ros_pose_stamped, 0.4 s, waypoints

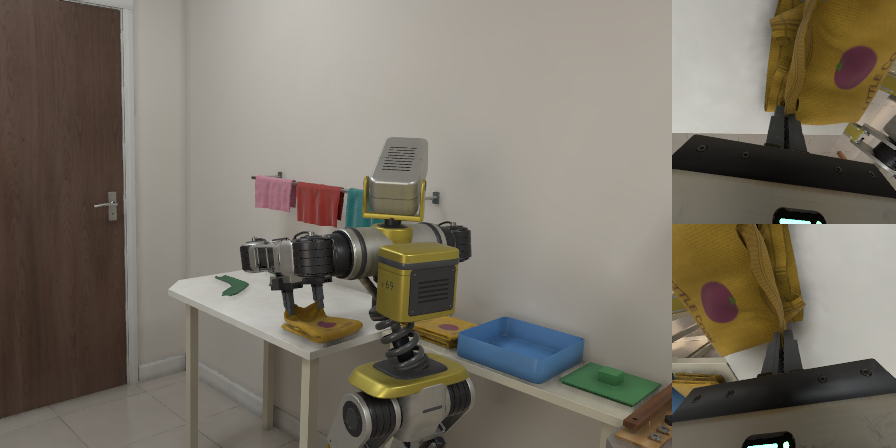R 536 -92 59, -23 -5 -97, 95 20 -24, 3. L 510 33 59, -24 -5 -97, -95 -19 25, 3. Base. Camera -1136 911 649, 83 -53 -16, -53 -85 4
right_pose: {position: {x: 0.5357, y: -0.0921, z: 0.0591}, orientation: {x: -0.627, y: -0.770, z: 0.094, w: 0.075}}
right_gripper: {position: 0.0032}
left_pose: {position: {x: 0.5101, y: 0.0331, z: 0.0592}, orientation: {x: 0.768, y: -0.628, z: -0.078, w: 0.097}}
left_gripper: {position: 0.0029}
base: {forward: 0.0000, left: 0.0000, turn_left: 0.000}

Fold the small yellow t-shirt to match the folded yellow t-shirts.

right_pose: {position: {x: 0.5354, y: -0.0918, z: 0.0591}, orientation: {x: -0.627, y: -0.770, z: 0.094, w: 0.077}}
right_gripper: {position: 0.0000}
left_pose: {position: {x: 0.5087, y: 0.0327, z: 0.0605}, orientation: {x: 0.769, y: -0.628, z: -0.078, w: 0.096}}
left_gripper: {position: 0.0000}
base: {forward: -0.0003, left: 0.0000, turn_left: 0.000}
